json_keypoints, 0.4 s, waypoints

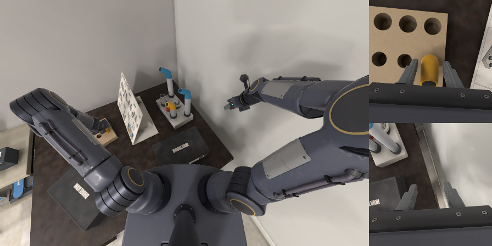R 451 -246 337, 40 13 -91, 30 -95 0, 53. L 453 571 79, 35 31 -89, 65 -76 -1, 49. Base. Head 0 59. Camera 41 1 848, 52 0 -86, 0 -100 0
{"right": {"points": [402.9, -261.2, 445.4, 440.5, -211.2, 336.8, 462.5, -280.5, 336.8]}, "left": {"points": [411.7, 533.6, 185.6, 476.1, 544.6, 79.2, 430.8, 596.9, 79.7]}, "base": [0.0, 0.0, 0.000], "head": [0.001, 1.027]}

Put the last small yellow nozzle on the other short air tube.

{"right": {"points": [402.8, -261.1, 445.4, 440.4, -211.1, 336.7, 462.4, -280.4, 336.8]}, "left": {"points": [419.4, 540.6, 160.1, 483.9, 551.8, 53.8, 438.6, 604.1, 54.3]}, "base": [0.2, 0.0, 0.000]}
